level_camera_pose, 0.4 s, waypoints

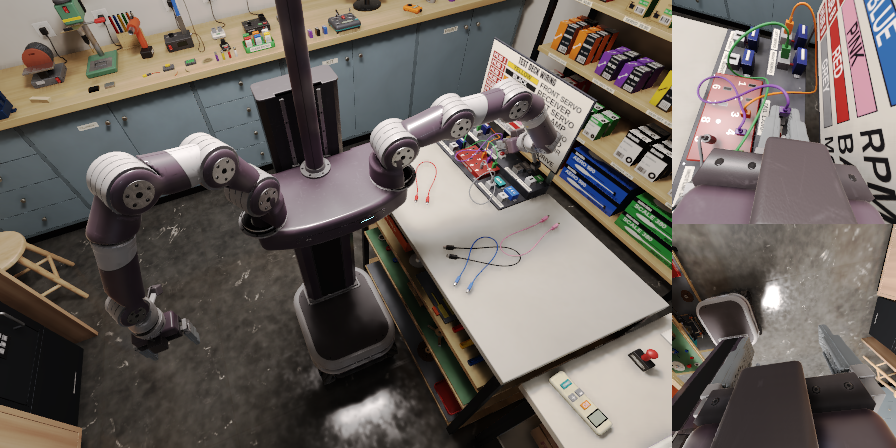R -473 857 324, 0 100 0, -93 0 -36, 94. L 549 886 1058, -20 63 75, 95 -8 32, 15. Base. Camera 978, -6 78 63, 100 8 0
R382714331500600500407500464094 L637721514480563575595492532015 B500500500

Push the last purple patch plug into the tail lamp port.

L636722514480563575595493532000
